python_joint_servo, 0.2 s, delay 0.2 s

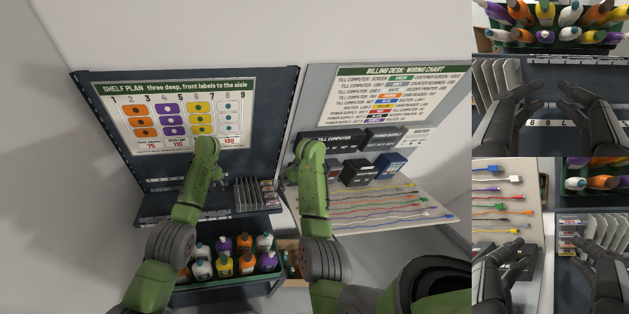R joints 14 -11 86 43 132 132 28, 556 -316 1111, 23 -6 -97, 1 100 -6, 74, tips 18 -49 147, 18 41 147, -18 41 147, -18 -41 147. L joints -17 17 64 32 123 143 51, 586 44 1093, 4 1 -100, 0 100 1, 20, tips 18 18 146, 18 -18 146, -18 -18 146, -18 18 146. Torso joints 828. Base. Camera 118 -10 1684, 75 -8 -65, -11 -99 0
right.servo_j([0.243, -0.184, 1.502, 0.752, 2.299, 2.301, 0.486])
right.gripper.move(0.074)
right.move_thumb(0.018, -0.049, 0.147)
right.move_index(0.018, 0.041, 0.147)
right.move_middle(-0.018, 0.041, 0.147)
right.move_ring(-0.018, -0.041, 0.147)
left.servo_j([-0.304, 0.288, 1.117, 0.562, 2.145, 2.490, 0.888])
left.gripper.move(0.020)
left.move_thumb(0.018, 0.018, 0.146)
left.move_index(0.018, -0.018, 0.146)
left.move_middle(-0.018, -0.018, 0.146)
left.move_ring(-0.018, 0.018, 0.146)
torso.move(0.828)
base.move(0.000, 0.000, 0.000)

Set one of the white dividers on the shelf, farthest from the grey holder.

right.servo_j([0.245, -0.185, 1.503, 0.753, 2.299, 2.303, 0.484])
right.gripper.move(0.041)
right.move_thumb(0.018, -0.033, 0.147)
right.move_index(0.018, 0.021, 0.147)
right.move_middle(-0.018, 0.021, 0.147)
right.move_ring(-0.018, -0.021, 0.147)
left.servo_j([-0.460, 0.614, 0.645, 0.560, 2.323, 2.250, 1.219])
left.move_thumb(0.018, 0.018, 0.147)
